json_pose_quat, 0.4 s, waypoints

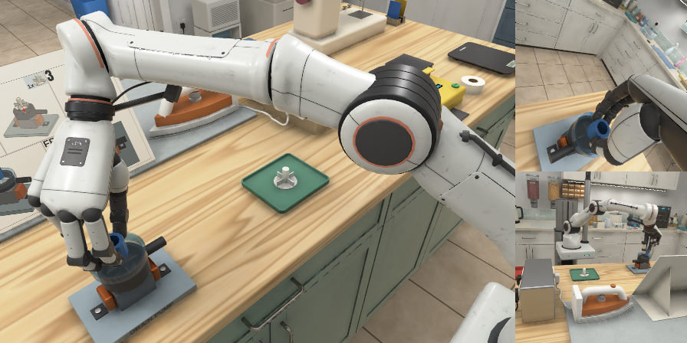R 629 356 138, 0 0 -100, -59 81 0, 28, tips 19 41 176, 34 90 178, 8 92 178, -14 61 79, -31 59 72. Base. Camera 176 494 617, 54 -55 -64, -72 -69 -2
{"arm": {"position": [0.629, 0.356, 0.138], "rotation": [0.001, -0.309, 0.951, 0.001], "gripper": 0.028, "thumb": [0.019, 0.041, 0.176], "index": [0.034, 0.090, 0.178], "middle": [0.008, 0.092, 0.178], "ring": [-0.014, 0.061, 0.079], "little": [-0.031, 0.059, 0.072]}, "base": [0.000, 0.000, 0.000]}

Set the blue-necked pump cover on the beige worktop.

{"arm": {"position": [0.629, 0.355, 0.142], "rotation": [-0.001, -0.304, 0.953, 0.000], "gripper": 0.013, "thumb": [0.022, 0.066, 0.168], "index": [0.032, 0.077, 0.174], "middle": [0.008, 0.077, 0.172], "ring": [-0.014, 0.062, 0.079]}}
